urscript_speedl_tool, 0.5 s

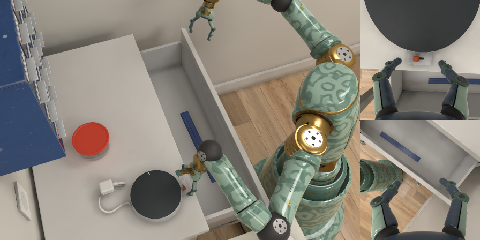R 67 1029 971, -24 89 -40, -86 0 51, 58, tips 0 -35 97, 0 34 97. L 14 1131 474, -37 92 -13, -33 0 94, 55, tips 0 33 97, 0 -33 97. Camera 1357, 0 85 52, 100 0 0

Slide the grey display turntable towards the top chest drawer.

speedl(in_tool([0.000, 0.000, 0.000, 0.00, 0.00, 0.00]), a=5) # right
rq_move(77) # right
set_thumb([0.000, 0.000, 0.000]) # right
set_index([0.000, 0.000, 0.000]) # right
speedl(in_tool([-0.012, 0.001, 0.043, 0.00, 0.00, 0.00]), a=5) # left
rq_move(82) # left
set_thumb([0.000, 0.000, 0.000]) # left
set_index([0.000, 0.000, 0.000]) # left
